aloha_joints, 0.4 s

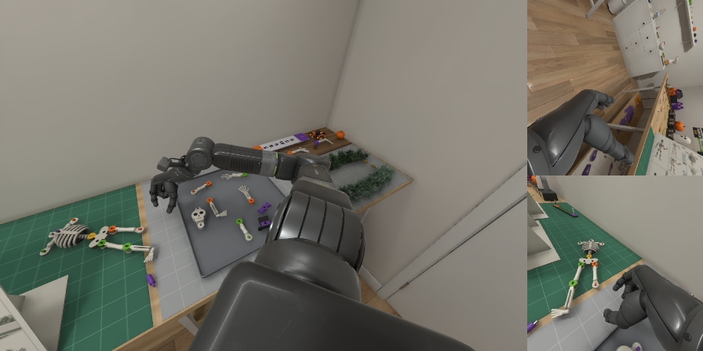R joints 7 65 -4 112 71 -56 37, 446 -330 84, 4 47 -88, 99 -10 -1, 24, tips 15 19 124, 15 74 126, 6 43 74, -10 40 66, -21 39 60. L joints -19 33 38 111 21 -44 137, 403 608 103, 100 0 -6, 3 -82 57, 96, tips 15 12 123, 21 -106 124, 4 -106 125, -13 -107 122, -28 -104 102. Torso joints 317. Base. Head -69 41. Camera 31 -79 554, 25 -70 -66, -93 -36 2
[-0.328, 0.576, 0.665, 1.933, 0.363, -0.764, 2.395, 1.00, 0.015, 0.012, 0.123, 0.021, -0.106, 0.124, 0.004, -0.106, 0.125, -0.013, -0.107, 0.122, -0.028, -0.104, 0.102, 0.121, 1.139, -0.069, 1.960, 1.247, -0.979, 0.646, 0.26, 0.015, 0.019, 0.124, 0.015, 0.074, 0.126, 0.006, 0.043, 0.074, -0.010, 0.040, 0.066, -0.021, 0.039, 0.060, 0.317, 0.000, 0.000, 0.000, -1.208, 0.718]

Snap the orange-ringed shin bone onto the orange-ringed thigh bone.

[-0.327, 0.576, 0.665, 1.933, 0.362, -0.765, 2.395, 1.00, 0.015, 0.012, 0.123, 0.021, -0.106, 0.124, 0.004, -0.106, 0.125, -0.013, -0.107, 0.122, -0.028, -0.104, 0.102, -0.128, 1.142, 0.131, 2.125, 0.911, -1.026, 1.115, 0.25, 0.015, 0.020, 0.124, 0.015, 0.074, 0.126, 0.007, 0.044, 0.074, -0.010, 0.040, 0.065, -0.021, 0.039, 0.060, 0.317, 0.000, 0.000, 0.000, -1.207, 0.717]
